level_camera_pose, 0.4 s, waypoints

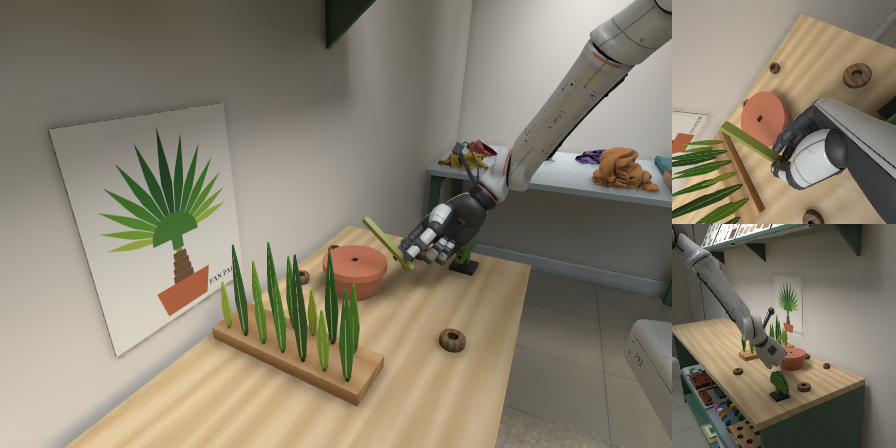R 151 403 743, -68 37 -63, -26 68 68, 11, tips 22 48 177, 34 80 178, 9 80 178, -14 61 79, -31 59 72. Base. Camera 1315, 0 40 91, 100 1 0
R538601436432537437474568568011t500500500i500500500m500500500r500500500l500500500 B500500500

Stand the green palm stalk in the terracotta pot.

R533595436418511444484590541000t501513496i499494498m499493498l501500500
